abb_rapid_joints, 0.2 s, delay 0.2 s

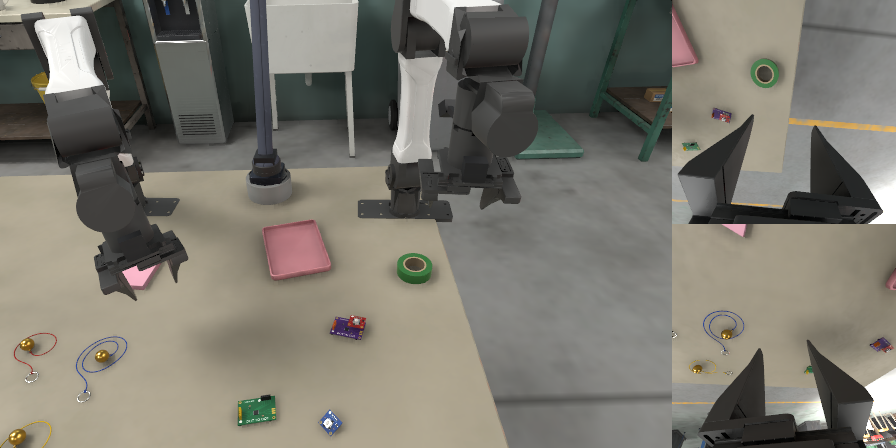R joints 29 23 82 61 85 -4, 397 -100 94, 16 20 -97, -56 82 7, 57. L joints -11 0 93 86 89 -14, 284 352 172, 3 0 -100, 5 100 0, 75. Camera 875 205 564, -80 -5 -60, -5 100 -2
T_ROB_R: MoveAbsJ [28.9,23.1,82.2,60.8,84.6,-4.3], vmax, fine, tool0;
T_ROB_R: g_MoveTo 57.3;
T_ROB_L: MoveAbsJ [-10.9,-0.3,93.1,85.8,89.5,-13.7], vmax, fine, tool0;
T_ROB_L: g_MoveTo 75.0;

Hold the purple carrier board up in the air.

T_ROB_R: MoveAbsJ [38.7,28.5,79.2,53.2,82.7,-9.0], vmax, fine, tool0;
